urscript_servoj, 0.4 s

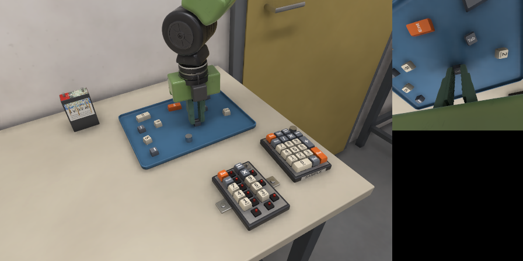R joints 7 38 105 0 37 49, 830 -92 10, 0 0 -100, -83 -56 0, 14. Torso joints 551. Base. Camera 655 434 452, 24 -72 -65, -96 -28 -5
servoj([0.1188, 0.6690, 1.8332, 0.0020, 0.6431, 0.8568])
rq_move(220)
set_torso([0.551])
set_base([0.000, 0.000, 0.0000])

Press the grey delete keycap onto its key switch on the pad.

servoj([0.1079, 0.6373, 1.8465, 0.0021, 0.6609, 0.8632])
rq_move(255)
set_base([0.000, 0.000, -0.0003])
